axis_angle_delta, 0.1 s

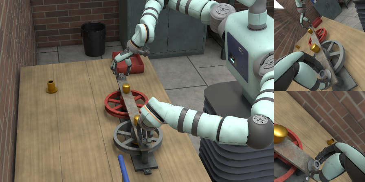R 512 -221 115, -1 1 -100, 99 -14 -1, 27, tips 13 20 104, 18 59 105, 4 59 105. L 513 225 115, 0 0 -100, -18 98 0, 27, tips 13 -20 105, 18 -59 105, 4 -59 105. Base. Camera 760 1247 970, -18 -83 -53, -98 21 0

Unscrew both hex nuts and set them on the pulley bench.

right position: 0.2 0.0 0.0; rotation: -0.03 0.00 -1.00 28.0; gripper: 2.7; thumb: 0.0 0.0 0.0; index: 0.1 0.0 0.0; middle: 0.0 0.0 0.0
left position: 0.0 -0.2 0.0; rotation: 0.00 0.00 -1.00 28.0; gripper: 2.7; thumb: 0.0 0.0 0.0; index: 0.0 0.0 0.0; middle: 0.0 0.0 0.0
base: 0.0 0.0 0.0
